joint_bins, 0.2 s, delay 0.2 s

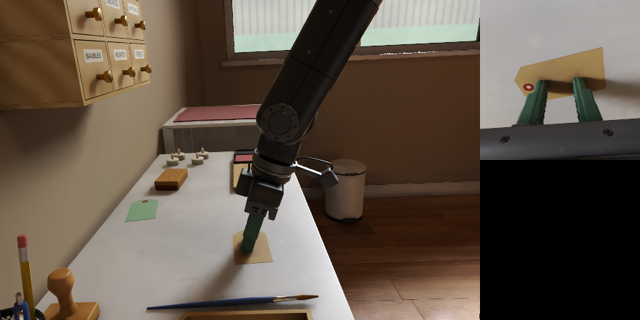R joints -35 46 105 6 11 -9, 480 220 15, 24 19 -95, -62 78 0, 30. Torso joints 453. Camera 127 565 316, 69 -65 -31, -70 -72 -5

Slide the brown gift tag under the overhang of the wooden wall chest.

126 132 120 130 126 128 70 128
